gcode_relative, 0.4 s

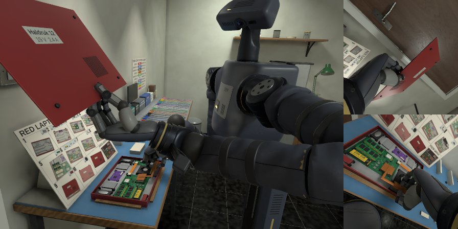R 355 -78 36, -13 3 -99, 96 -26 -13, 5, tips 17 32 106, 18 60 108, 6 45 63, -10 43 56, -22 42 51. L 482 322 443, 49 -14 86, -86 3 50, 0, tips 14 -41 123, 20 -53 125, 3 -51 125, -12 -50 119, -28 -53 108. Base. Camera 384 724 522, -11 -95 -29, -99 10 4

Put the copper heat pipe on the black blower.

T1 G91 G1 X-0.2 Y0.3 Z-1.2 A0.0 B0.0 C0.0 S0.0
